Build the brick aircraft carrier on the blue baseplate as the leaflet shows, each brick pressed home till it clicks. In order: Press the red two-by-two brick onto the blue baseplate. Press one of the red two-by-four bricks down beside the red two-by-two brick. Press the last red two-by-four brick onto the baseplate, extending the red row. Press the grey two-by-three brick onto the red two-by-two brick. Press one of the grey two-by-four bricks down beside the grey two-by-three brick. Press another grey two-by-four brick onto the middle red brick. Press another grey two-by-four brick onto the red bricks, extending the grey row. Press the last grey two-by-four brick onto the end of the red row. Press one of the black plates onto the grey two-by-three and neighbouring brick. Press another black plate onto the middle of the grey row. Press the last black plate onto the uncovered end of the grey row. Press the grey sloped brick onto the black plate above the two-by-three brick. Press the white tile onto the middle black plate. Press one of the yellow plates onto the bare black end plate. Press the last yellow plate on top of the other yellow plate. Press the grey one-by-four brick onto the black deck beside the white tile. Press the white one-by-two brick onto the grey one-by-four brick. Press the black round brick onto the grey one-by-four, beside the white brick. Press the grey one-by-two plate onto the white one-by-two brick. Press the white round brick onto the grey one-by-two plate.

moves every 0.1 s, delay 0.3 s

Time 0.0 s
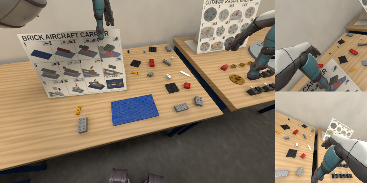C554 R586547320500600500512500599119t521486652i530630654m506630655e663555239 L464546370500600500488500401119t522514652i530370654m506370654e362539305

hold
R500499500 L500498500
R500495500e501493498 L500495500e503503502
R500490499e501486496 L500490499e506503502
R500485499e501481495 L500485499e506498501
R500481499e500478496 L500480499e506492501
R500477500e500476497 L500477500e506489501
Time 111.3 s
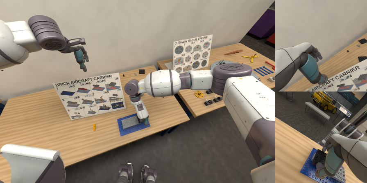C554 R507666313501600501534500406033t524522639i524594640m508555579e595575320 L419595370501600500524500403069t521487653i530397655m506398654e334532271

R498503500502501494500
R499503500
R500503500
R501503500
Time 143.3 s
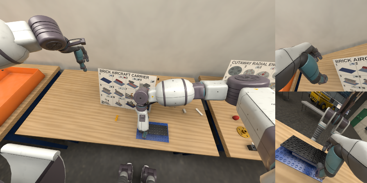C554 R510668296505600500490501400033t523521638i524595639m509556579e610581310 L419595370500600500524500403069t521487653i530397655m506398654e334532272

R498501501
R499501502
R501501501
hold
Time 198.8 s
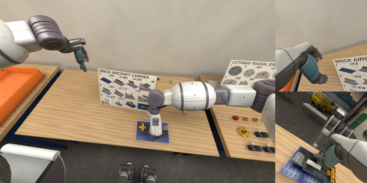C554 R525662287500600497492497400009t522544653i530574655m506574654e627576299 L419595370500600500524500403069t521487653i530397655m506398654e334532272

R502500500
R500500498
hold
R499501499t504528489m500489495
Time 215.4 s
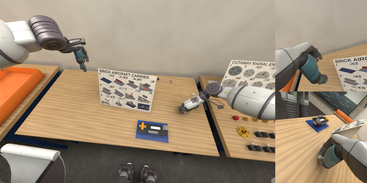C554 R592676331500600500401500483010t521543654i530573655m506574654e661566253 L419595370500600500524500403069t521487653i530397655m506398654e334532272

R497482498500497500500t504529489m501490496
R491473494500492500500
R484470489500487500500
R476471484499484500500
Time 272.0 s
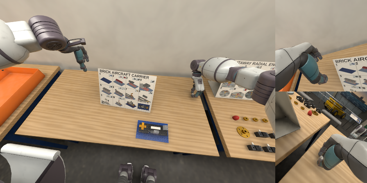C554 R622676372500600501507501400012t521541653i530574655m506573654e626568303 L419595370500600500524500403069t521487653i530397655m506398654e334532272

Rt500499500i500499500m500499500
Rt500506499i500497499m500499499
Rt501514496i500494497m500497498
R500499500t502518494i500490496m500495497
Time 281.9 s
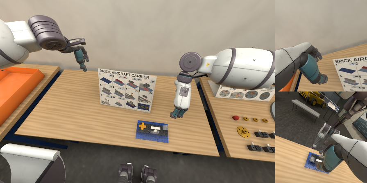C554 R552621308500600500470500405036t521530653i530586654m506586655e650547282 L419595370500600500524500403069t521487653i530397655m506398654e334532272

hold
hold
hold
hold
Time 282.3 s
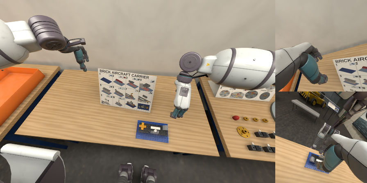C554 R552621308500600500470500405036t521530653i530586654m506586655e650547282 L419595370500600500524500403069t521487653i530397655m506398654e334532272

done
